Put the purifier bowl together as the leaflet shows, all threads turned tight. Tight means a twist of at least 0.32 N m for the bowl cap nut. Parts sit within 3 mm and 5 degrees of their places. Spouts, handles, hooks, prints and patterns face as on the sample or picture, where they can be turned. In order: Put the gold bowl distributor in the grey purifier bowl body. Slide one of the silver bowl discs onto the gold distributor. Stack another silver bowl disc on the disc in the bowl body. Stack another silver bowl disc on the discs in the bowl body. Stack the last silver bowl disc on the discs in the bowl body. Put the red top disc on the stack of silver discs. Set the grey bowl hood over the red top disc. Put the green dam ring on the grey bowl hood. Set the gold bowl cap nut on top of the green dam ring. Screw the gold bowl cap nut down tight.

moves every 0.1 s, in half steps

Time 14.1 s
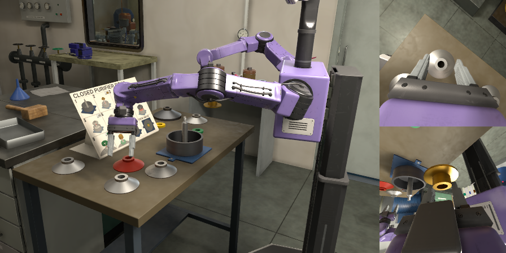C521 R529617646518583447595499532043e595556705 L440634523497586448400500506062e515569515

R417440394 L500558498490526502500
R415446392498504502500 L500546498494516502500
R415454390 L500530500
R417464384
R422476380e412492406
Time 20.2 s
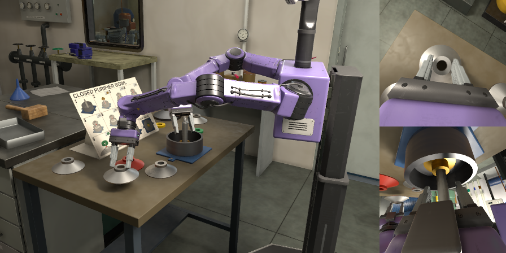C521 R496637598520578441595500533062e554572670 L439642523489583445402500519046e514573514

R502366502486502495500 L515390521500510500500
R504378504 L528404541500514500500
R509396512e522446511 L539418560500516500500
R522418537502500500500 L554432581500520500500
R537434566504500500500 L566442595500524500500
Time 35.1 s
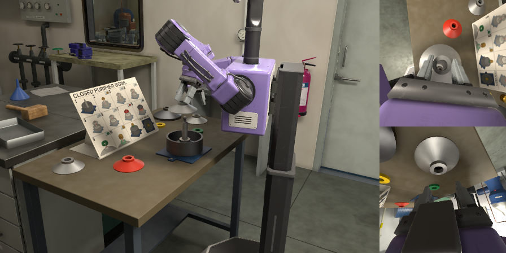C521 R513642704519583447594500534062e585583730 L492606596458583462433500574044e484536541

L517546527502512498500
L507542512
R500502500 L502530504500504500500
hold
hold
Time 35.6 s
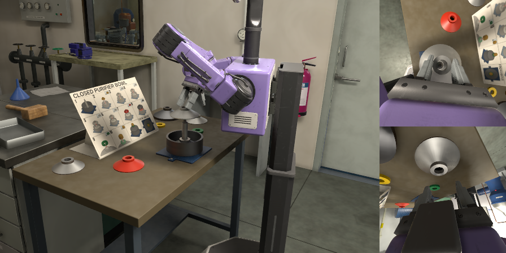C521 R513642704518583447594500533062e585583730 L493612598457583464436500577044e481539547

hold
hold
hold
R498518496 L502516498
R496534496 L504530498
R496552494500500498500 L504548498
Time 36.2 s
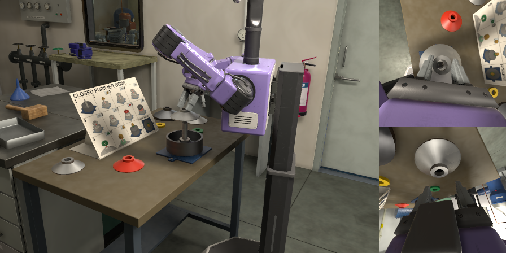C521 R512644703518583447594500533062e585583730 L493614598457583464436500577044e481540548

R494560496 L502558498
R496556496 L502558500
R498546498 L502550500
R500530500 L502540500
L502532500
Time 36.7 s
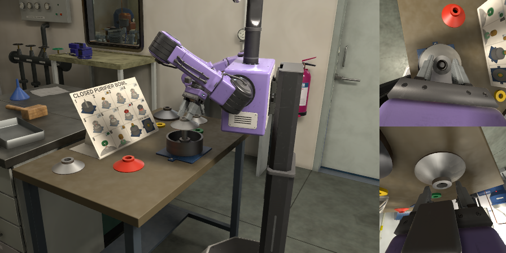C521 R512654703519583447594499534062e580580731 L494624598457583464436500577044e477545552

R500508500 L502526500
L500526498
L500540498
L500556500
L500570500
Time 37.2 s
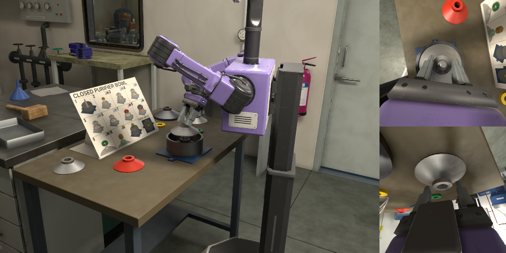C521 R512654703519583447594500533062e580580731 L493632598457583464436500577044e476549554

L502578500
L502574500
L502564500
L502542500
hold
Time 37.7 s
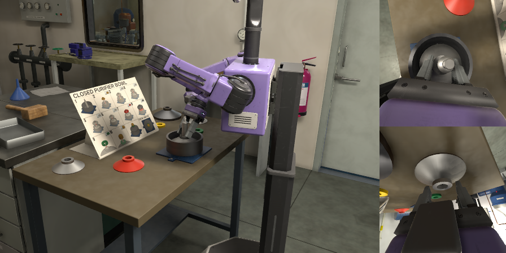C521 R512654703519583447594500533062e580580731 L494644598457583464436500577044e473557560

hold
hold
L500502500
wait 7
R500502500500500500463 L500502500500500500517
hold
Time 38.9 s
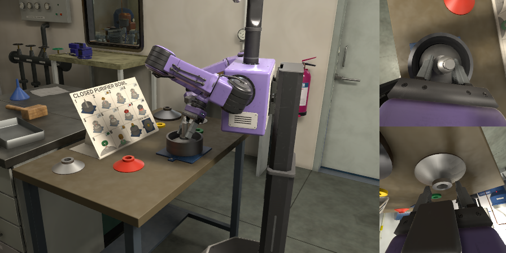C521 R512654703519583447594500533047e580580731 L494644598457583464436500577053e473558560

hold
hold
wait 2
R500478498 L500480500
R500452498 L500454500502502498500
R500416498500502500500 L500416500502504498500
